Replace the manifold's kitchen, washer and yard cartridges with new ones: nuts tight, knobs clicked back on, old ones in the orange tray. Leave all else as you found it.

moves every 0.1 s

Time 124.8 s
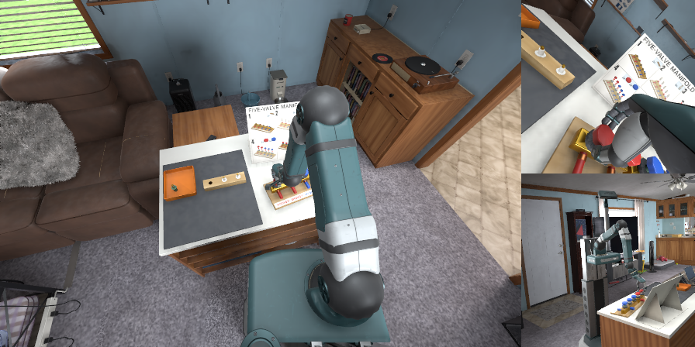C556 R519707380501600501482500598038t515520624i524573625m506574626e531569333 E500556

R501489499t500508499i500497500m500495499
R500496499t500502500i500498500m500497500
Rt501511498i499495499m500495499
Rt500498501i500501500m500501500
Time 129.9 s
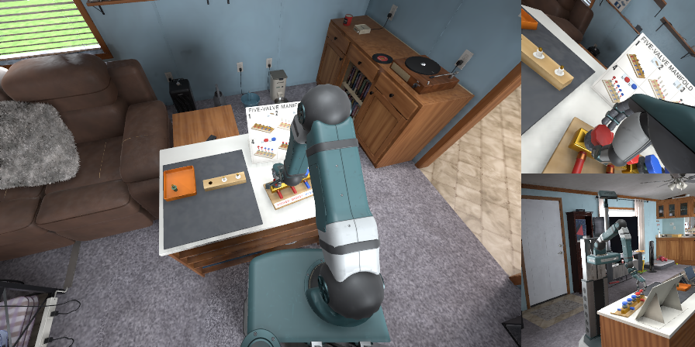C556 R519707379500600500483500598037t515521624i524573625m506573626e531569334 E500556

Rt501509499i500496500m500496499
Rt501511498i499495499m500495498
hold
R500501500t501511498i499493499m500493498
R500500500
Rt500509498i499494499m500494499
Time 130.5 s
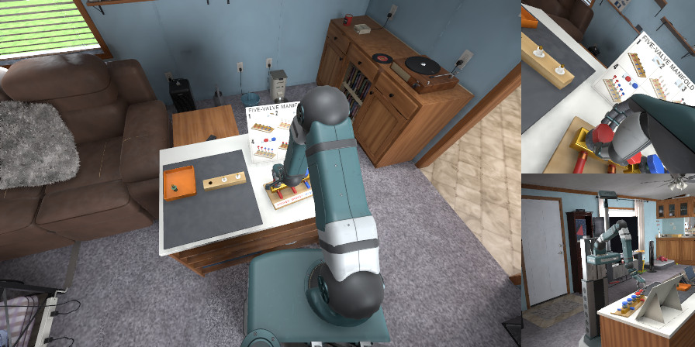C556 R519708379500600500483500598031t515525624i524571625m506571626e531570334 E500556

Rt500507498i499496499m500495499
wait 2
Rt500505499i500497499m500496499
Rt500502500i500499500m500499500
Rt500499500i500501500m500501500
Rt500497500i500503500m500503500
Rt500497500i500503500m500503500
hold
Rt500498500
Rt500498500
R500500500t500496500i500502500m500501500
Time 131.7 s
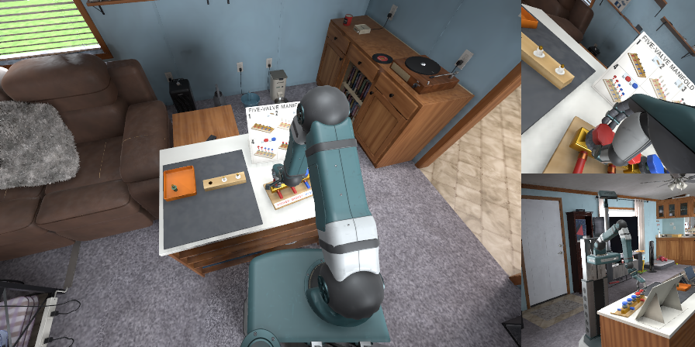C556 R519708379500600500483500598039t515521624i524575625m506575626e531570334 E500556

R500494500
R503486501500501500500t500496500i500503500m500503500
R514479505500504500500
R527477510500507500500i500502500
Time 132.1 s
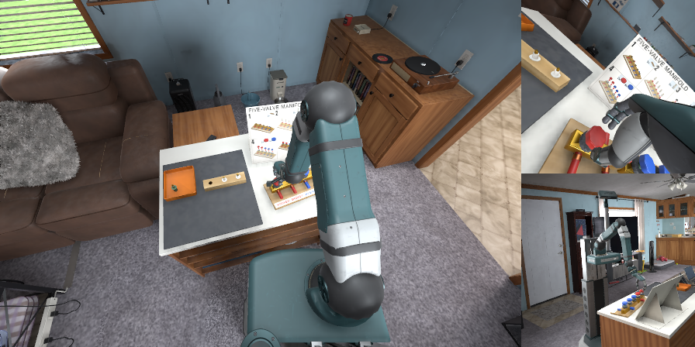C556 R522702380500600500485500599046t515517624i524577625m506577626e533565331 E500556

R539483516500509500500
R547489520500511500500t500498500i500501500m500501499
R551492521500512500500
R551492521500511500500i500501500m500501500
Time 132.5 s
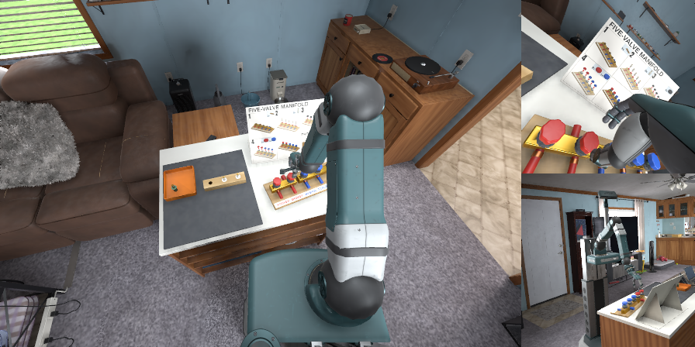C556 R539696388500600500501500600048t515515624i524578625m506578625e543561329 E500556

R544493517500509500500
R533495512500506500500
R519499507500503499500
R509502502500501500500
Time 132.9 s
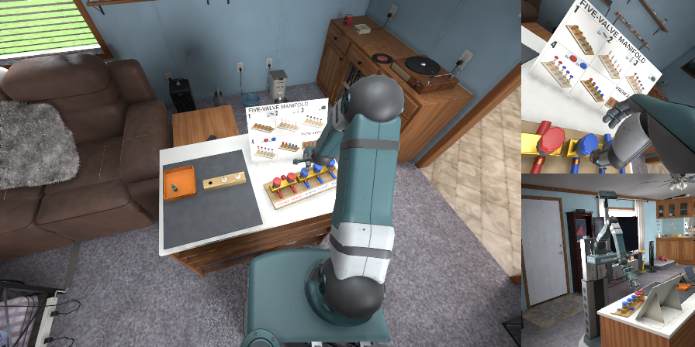C556 R553693394500600500510500599049t515515624i524579625m506579626e550561329 E500556

hold
R501502500500500500500
R501502500
hold
hold
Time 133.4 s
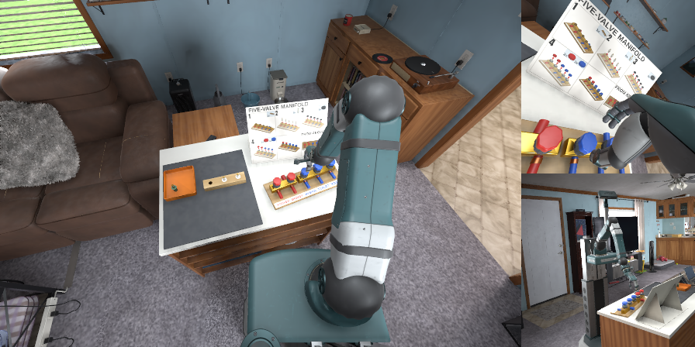C556 R554694394500600500511500599049t515515624i524579625m506579626e550562329 E500556

hold
R499501500
hold
R499502500
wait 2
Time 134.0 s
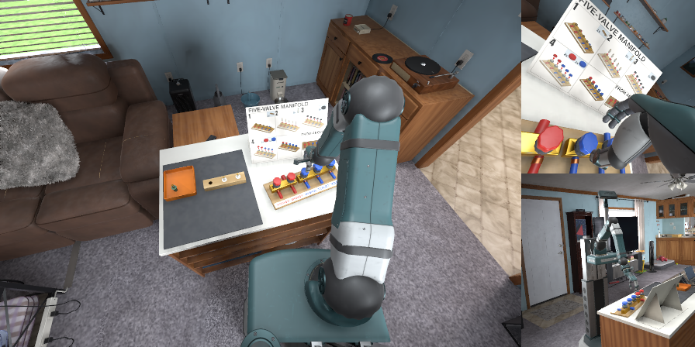C556 R553694394500600500511500599049t515515624i524579625m506579626e550562329 E500556

hold
R499513500
R499524500t501501500i500499500m500499500
R500528501t501506500i500497500m500497500
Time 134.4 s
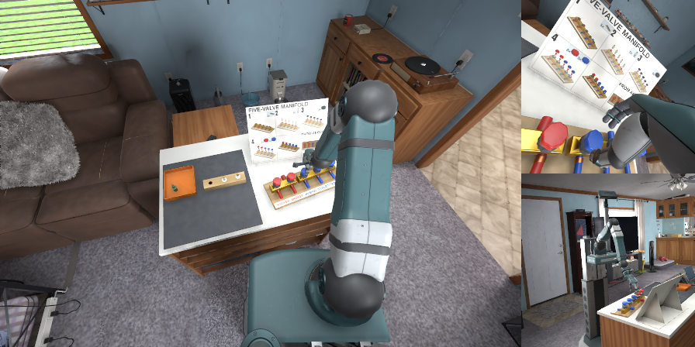C556 R553700394500600500511500599049t515515624i524579625m506579626e550566332 E500556

R500525500t500503500
R500520499t501508499i499496499m500496499
R500514500t500504500i500495500m500495500
R500509501i500495500m500495500
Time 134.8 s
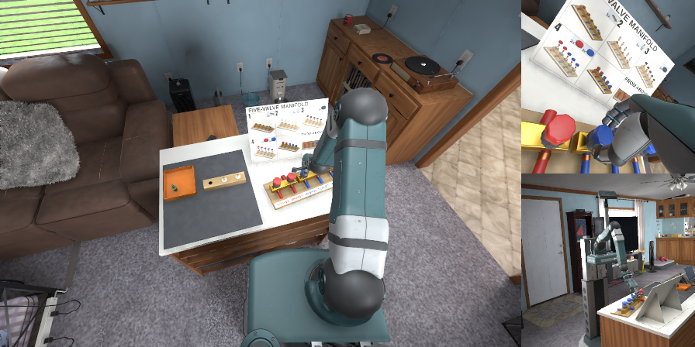C556 R553708394500600500511500599037t516522624i524573625m506573625e551572336 E500556

Rt499502500m500496500
R500502499t500503500i500495500m500495500
Rt500503500m501500500
Rt500501500i500499500m500499500
Rt501514497i499493498m500492497
Rt502528491i498486496m499485494
R500499499t504536486i498481494m499480492
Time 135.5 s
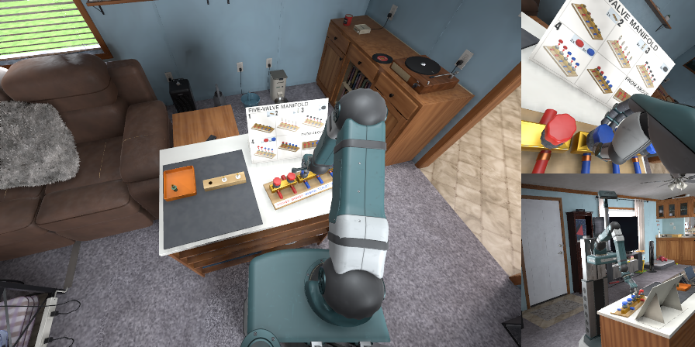C556 R553708394500600500511500599030t516525624i524570625m506571625e551573336 E500556

R500495499t503533487m499481493
R501493500i497481494
R501493500t502529490i497484496m500482494
Rt501521493i498488497m501486495
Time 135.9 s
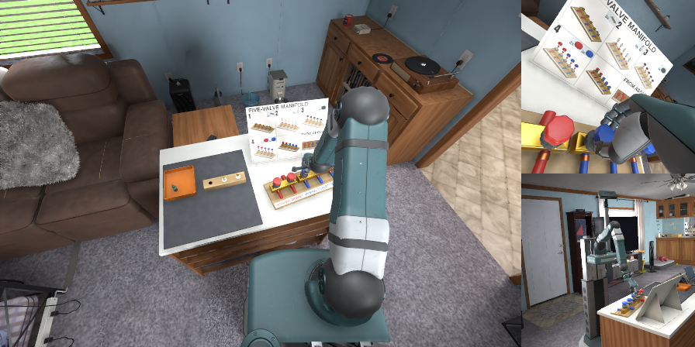C556 R553706394500600500511500599028t516526624i524569625m505570625e551571335 E500556

Rt500516495i498491498m501490497
R500501500t500512497i499494499m501492498
Rt500511498i499495499m500493499
R499499500t500510498m500493498
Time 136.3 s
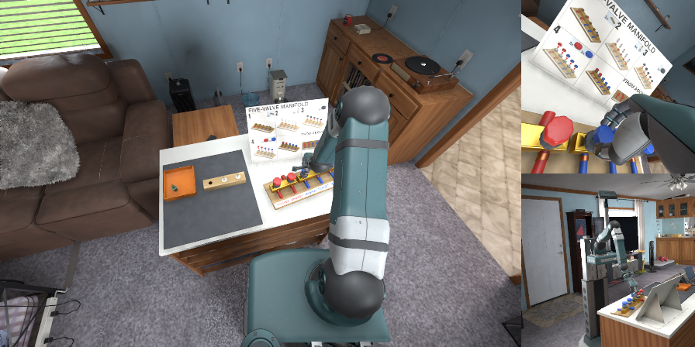C556 R553705394500600500511500599030t515524624i524569625m507570625e551571335 E500556

R495492498500499500500i499496499m500494498
R490487495500498500500
R475490486500495500500t501510498
R461496479500491500500t501509498
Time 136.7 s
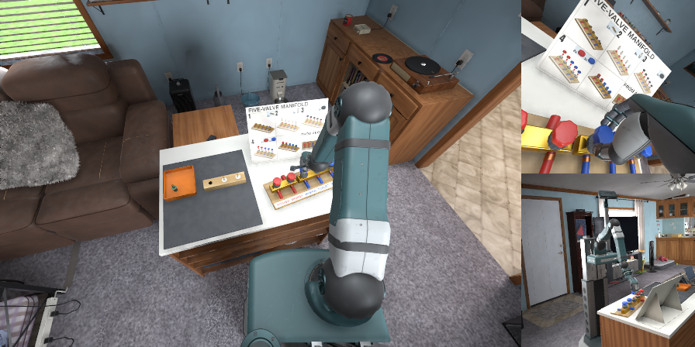C556 R548701391500600500507500600031t515524624i524569625m507570625e548567333 E500556

R453500475500489500500
R451501474500489500500t501511498
R452501474500489500500t501512497i499495499
R451501473500488500500t501513497m500493498
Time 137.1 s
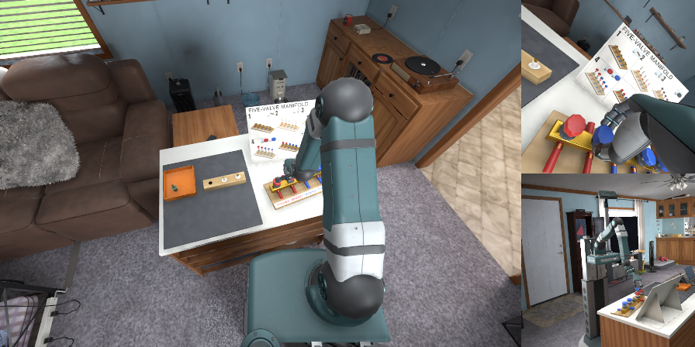C556 R529701380500600500491500600031t515524624i524569625m507570625e537564331 E500556

R449501473500487500500
R449500474499487501500
R449500473499487501500
R449500473500486501500
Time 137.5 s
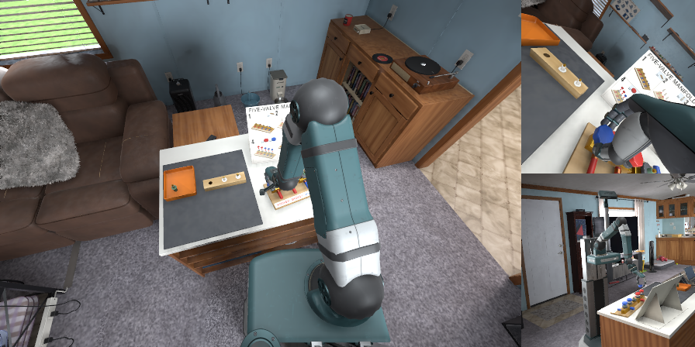C556 R508700369500600500472500596030t515524624i524569625m507570625e524562327 E500556

R449501473500486501500
R449501473499486500500
R449501472499486500500
R449503473500486501500
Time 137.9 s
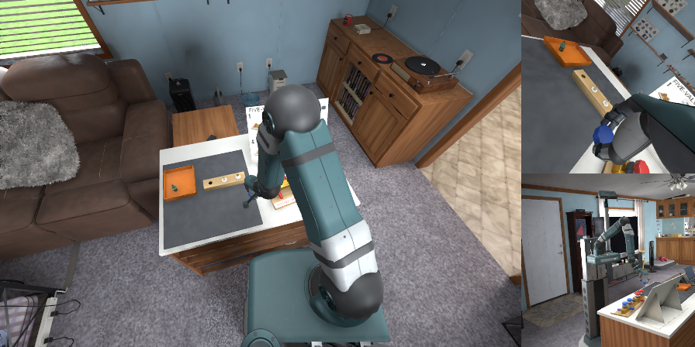C556 R488700358501600500453501588030t515524624i524569625m507570625e512562321 E500556

R452513474500487501500
R457524476500488501500
R466537482500491500500
R475545487500494500500
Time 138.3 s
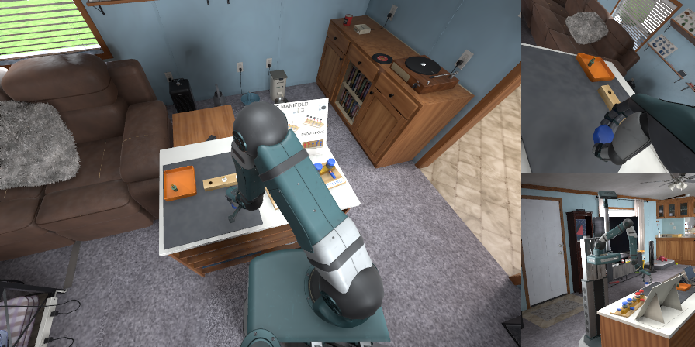C556 R471709349501600500438500579030t515524624i524569625m507570625e498570320 E500556

R485543492500496501500
R493535495
R497524497
R499515499t501509498i499496499m500495498
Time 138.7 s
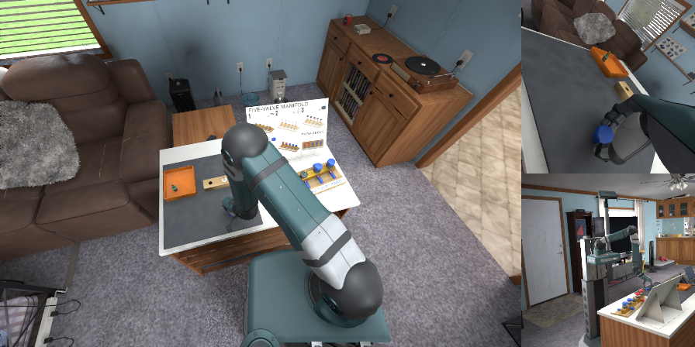C556 R467724346500600500435500576030t515524624i524569625m507570625e491584323 E500556

R500508500t500503500i500499500m500498500
Rt500499500i500501500m500501500
Rt500497500i500503500m500503500
Rt500495500i500505500m500505500
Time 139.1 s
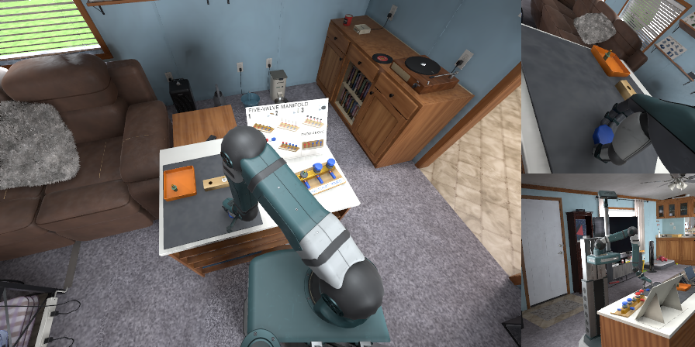C556 R467726346500600500435500576034t515522624i524571625m507572625e491586324 E500556

Rt500495500i500506500m500505500
Rt500495500i500504500m500505500
Rt500495500
hold
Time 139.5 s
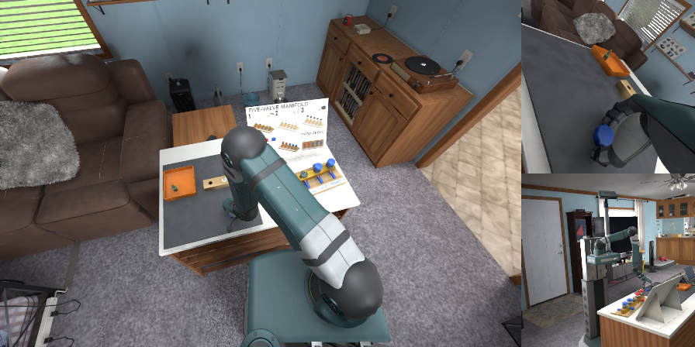C556 R467726346500600500435500576044t515517624i524576625m507577625e491586324 E500556

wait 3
Rt500501500i500499500
Rt500507500i499497500m500497500
R501501500t501512499i499495499m500495499
Rt501514498i499494499m500494499
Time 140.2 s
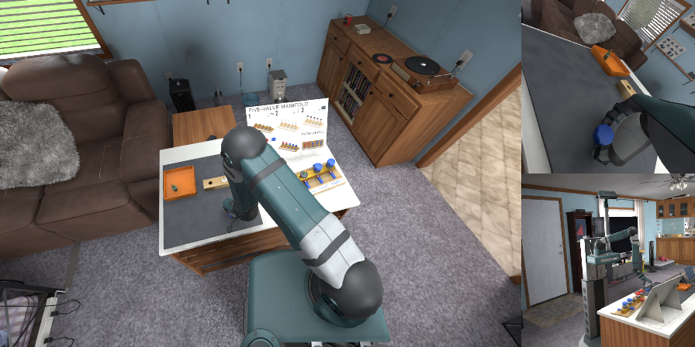C556 R467726346500600500435500576035t516523624i523572625m507574625e491586324 E500556

R500502500t500497500i500503500m500501500
hold
Rt499491501i501505501m500503501
R500499500t499493501
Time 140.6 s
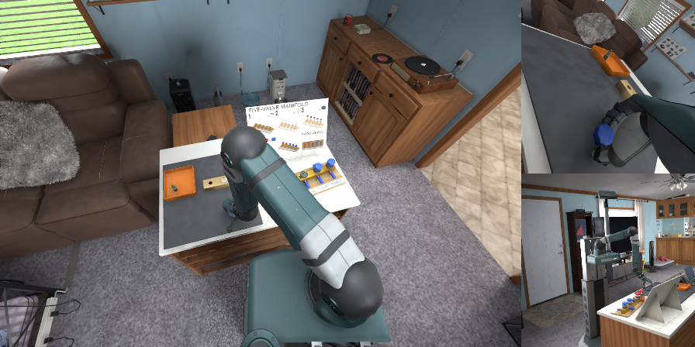C556 R467726346500600500435500576043t515518624i524576625m507576625e491586324 E500556

R500490500i500501500
R501478501t500498500i500501500m500501500
R506465503500501500500t501500500
R512456506500503500500t500499500i500502500m500503500
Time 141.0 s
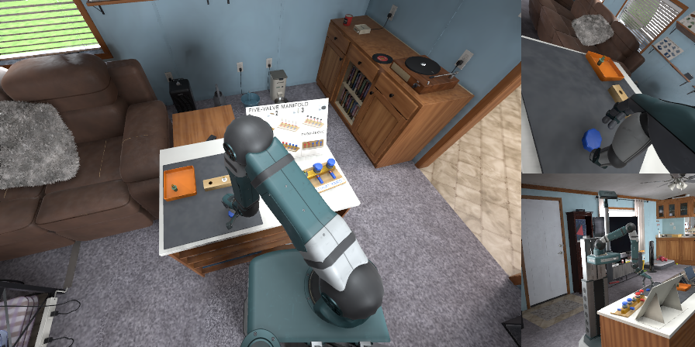C556 R469714347500600501436499577047t515515625i524577626m507577625e494577321 E500556

R521457511499506500500
R531463517499509500500t500499500
R539477522500511500500i500501500
R545490525500513500500
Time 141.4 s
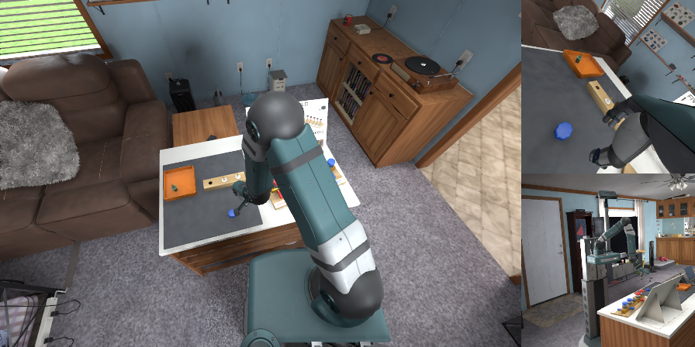C556 R482701354499600500448500585050t515514625i524579625m507579625e506563319 E500556

R549498527500514499500
R550500528500514499500
R550501528500514500500
R550501528500514500500
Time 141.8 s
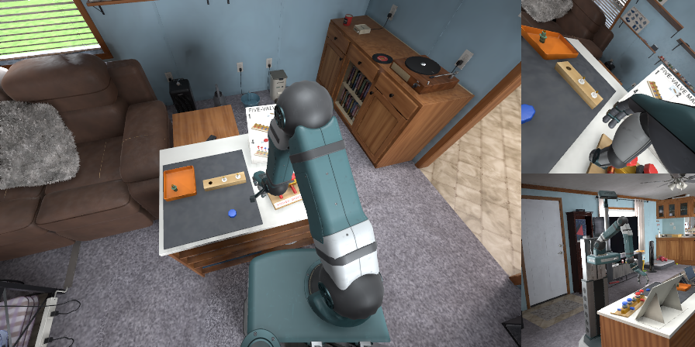C556 R502700366499600500467500594050t515514625i524579626m507579625e519562325 E500556

R552501528500514499500
R552501527500513499500
R551501527501513500500
R551501527500513500500
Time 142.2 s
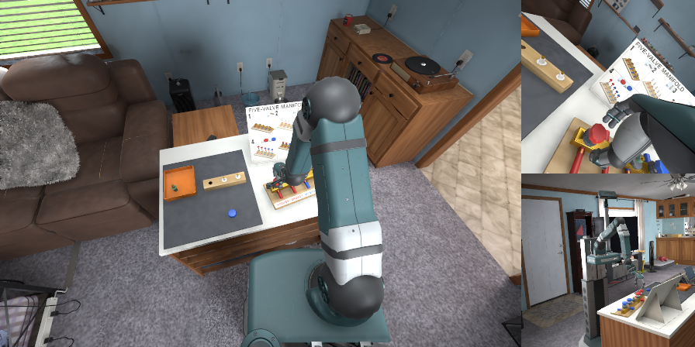C556 R522700377499600500486500599050t515514625i524579626m507579625e532562329 E500556

R551501527500512499500
R551501527500511499500
R550500526501511500500
R548500525501511500500
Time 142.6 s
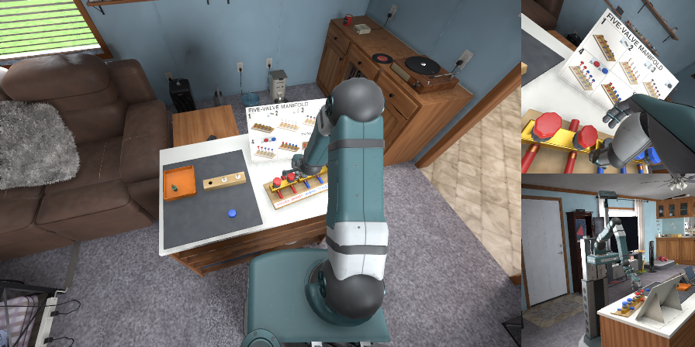C556 R542700388500600500503500600050t515514625i524579626m507579625e543564331 E500556

R541501520500508500500
R532501516500506499500
R518502509
R507503502
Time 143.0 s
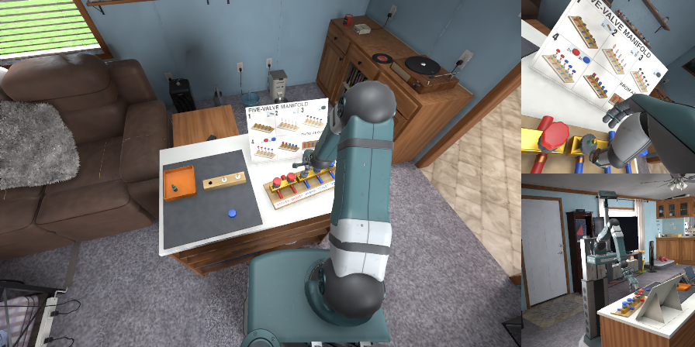C556 R553700394500600500510500599050t515514625i524579626m507579625e550566332 E500556

hold
R501502500
hold
hold
hold
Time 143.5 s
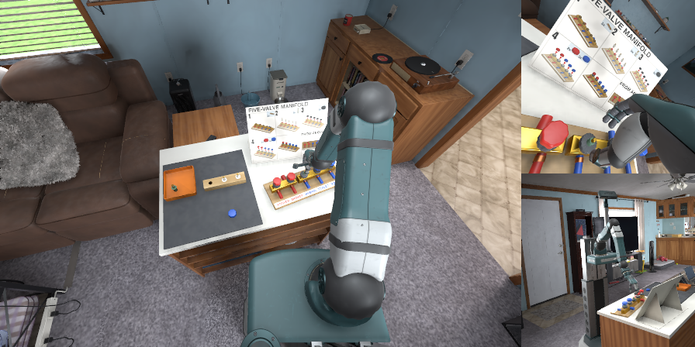C556 R553700394500600500510500599050t515514625i524579626m507579625e551567333 E500556

R500507500501506504500
R501513500501511508500
R502517500502514509500
R503517499503514510500t500502500i500499500m500499500
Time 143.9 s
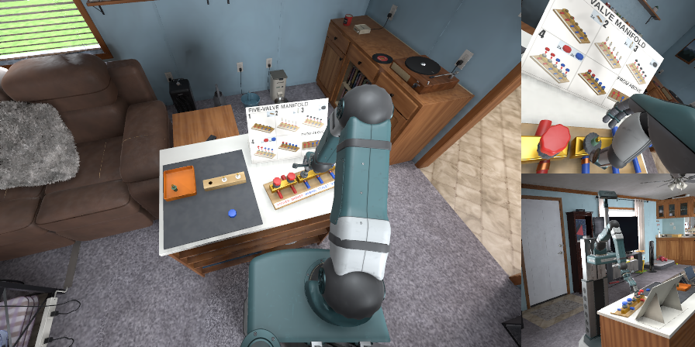C556 R553705394491600502523500597050t515514625i524579626m507579625e551570335 E500556

R503519498503514509500t500501500
R502521499503512509500
R501521499503510507500t500509499i500496500m500496499
R501518499502507505500t500505500i500495500m500495500
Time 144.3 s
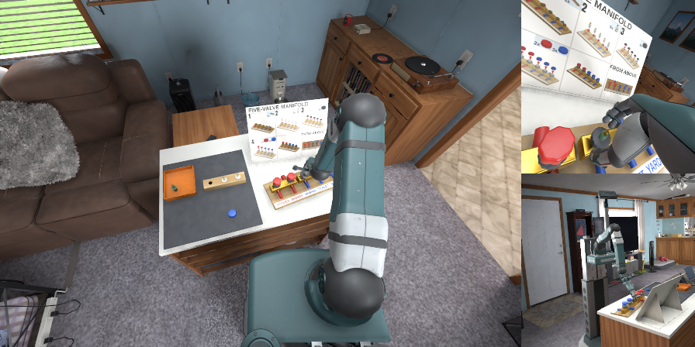C556 R554712394480597509540500591046t515517625i524578626m507578625e553578339 E500556

R501512499t500505500i500495500m500495500
R501506500501501501500t500503500i500494500m500496500
Rt500504500i500495500m500495500
R500501500500500500500t500507499i499496499m500497499
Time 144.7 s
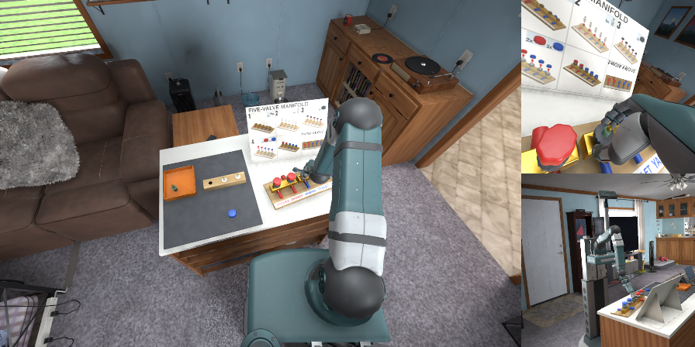C556 R554715394478597511544500590034t515523624i524572626m507572625e553581340 E500556

Rt501519495i499491498m499491497
Rt502526491i498487496m499488495
R500501499499498498500t502523493
R499501501497487491500t503523493i498486497m500487496
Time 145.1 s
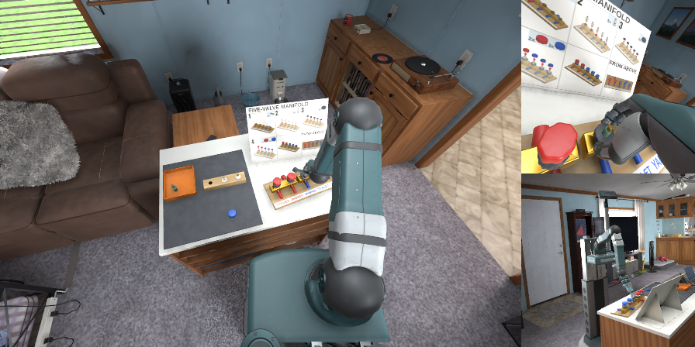C556 R554715394480598509540500592029t515526624i524571625m506571624e553581340 E500556

R498500501494475482500t502522493
R496500501495465475500t501521493m500488497
R494501500497461472500t500519494i499488497m500490497
R494501498502460470500t499516496i499491498m500492497
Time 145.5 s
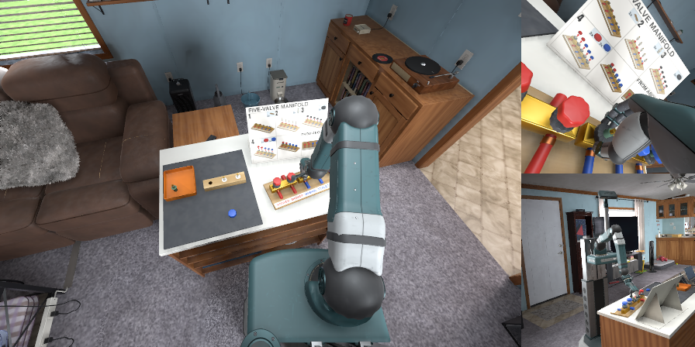C556 R553715394515599502490499599029t516526624i524570625m506571626e551579340 E500556

R495502497506461470500t499513497i499492498m500492497
R495503496509466472500t500511498i499493499m500493498
R496503496510473476500t500508498i499495499m500495498
R498503497507484485500t500503499i500499500m500498499
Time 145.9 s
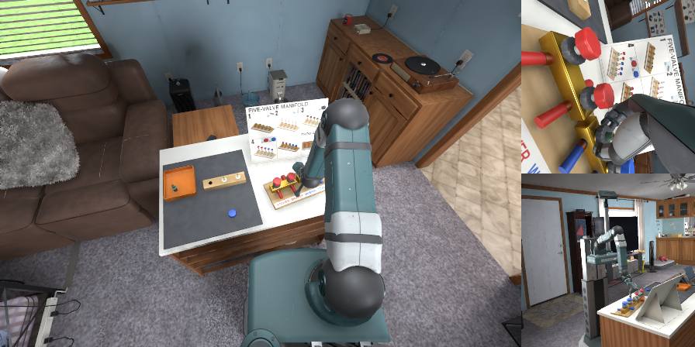C556 R553715394544585528447500585031t515524624i524570625m506571626e547582341 E500556

Rt501500500i500502500m500501500
R501501501496508508500t500498500i500504500m500503500
R503500503491520519500t500496500i500505500m500505500
R505499504490530526500
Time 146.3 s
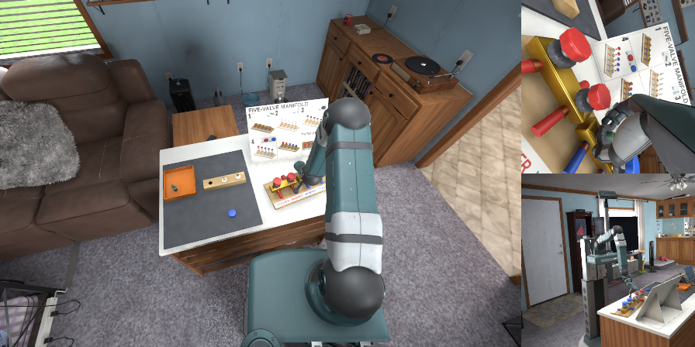C556 R553716394534593515462499593038t515521624i524574625m506575626e548581341 E500556

R505498504491535529500t500497500i500502500m500501500
R504499502495534526500
R503500503498529521500
R492501509499516513500t500499500
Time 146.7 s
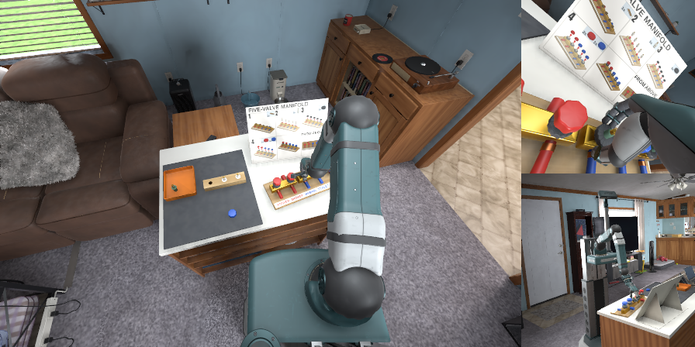C556 R553715395502600500507500600041t515519624i524575625m506575626e551579340 E500556

R484501515500504505500
R497501508500501501500m501500499
R516500499501504500500
R527500496501505500500
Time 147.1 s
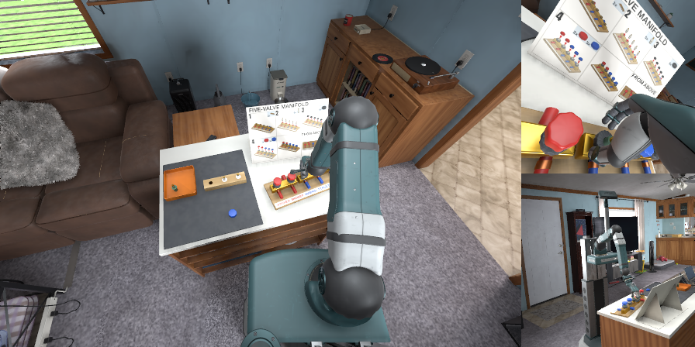C556 R554715397500600500512500599045t518515625i524575625m507575625e551580340 E500556

R528501498500505500500
R516501490
R500501479t499503500
R486500484501497500500t500501500
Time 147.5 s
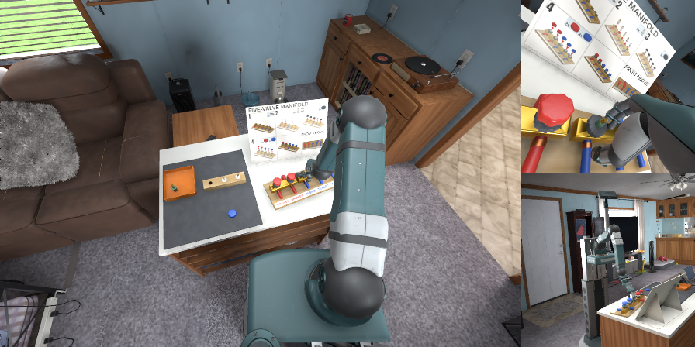C556 R558715391500600500515500599043t515518624i524578625m507575625e554579339 E500556

R475501496500494500500
R468502500499493500500i500495500
R469502500499493500500i500493500m500498500
R483502510m500494500
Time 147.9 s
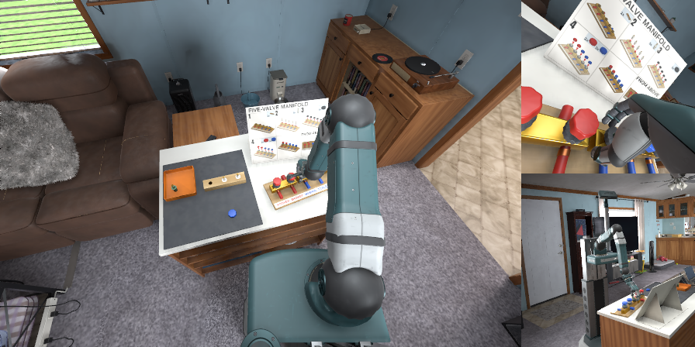C556 R547715392500600500506500600043t515519624i524575625m506578625e549578339 E500556

R500502522500500500500i500499500m500494500
R515501517500503500500i500501500m500498500
R523501502500505500500m500500499
R528500497501506500500m500501500
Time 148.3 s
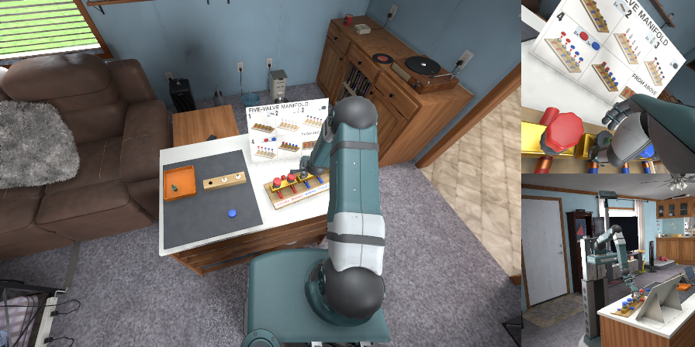C556 R554715397500600500511501599044t519516625i524575626m506575625e551580340 E500556

R528500498501506500500t496502500
R517501490t495504500
R501501479
R485500483500497500500t500501500
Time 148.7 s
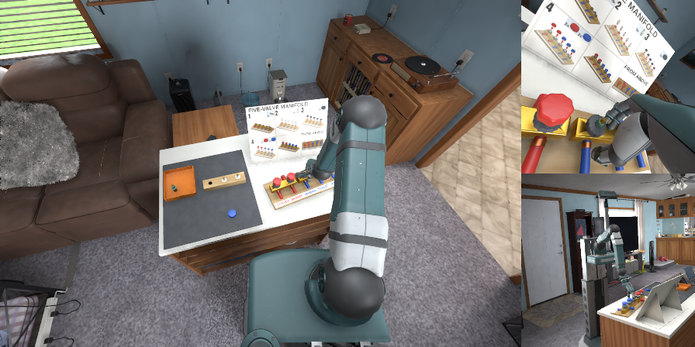C556 R558715391500600501515500599043t514518625i524578626m506576625e554579339 E500556

R475500496500494500500
R469502500499493500500i500494500
R469502500499493500500i500492500
R482502511i500496499m501494499
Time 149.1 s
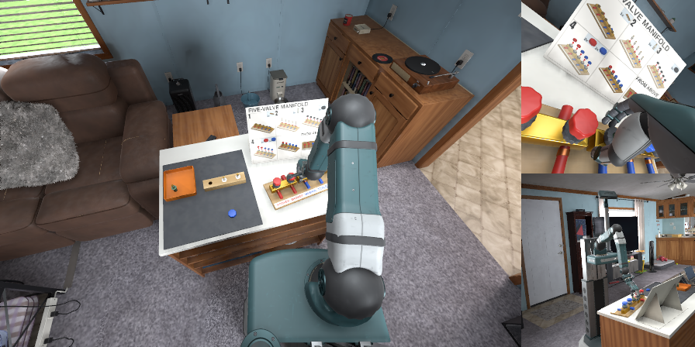C556 R547715392500600500506500600042t515519625i524574626m506578626e549578339 E500556

R500502523500500500500i500500499m500493499
R515501517500503500500i500501500m500498500
R523501502500505500500
R528500496500506500500m500501500
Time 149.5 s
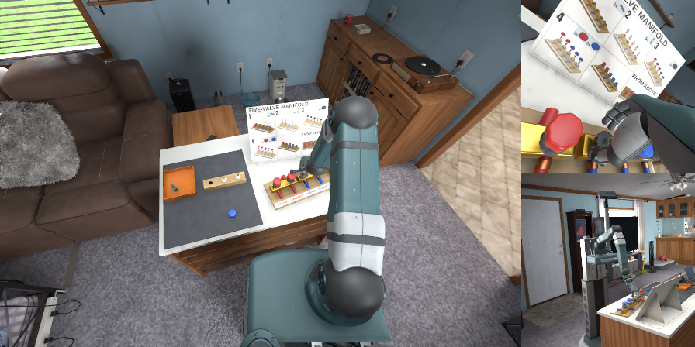C556 R554715397500600500511500599044t519515625i524575626m506574625e551580340 E500556

R528501500500506500500
R519501503t495504499
Rt497504499
Rt499502500
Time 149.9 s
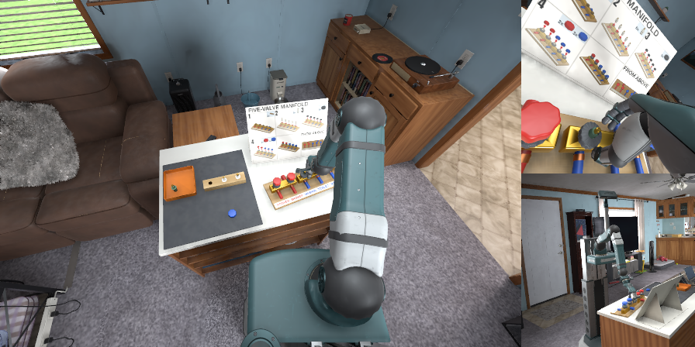C556 R560715397500600500515501599041t514519624i524575626m506575625e555580339 E500556

R501501499t501500500
hold
hold
hold
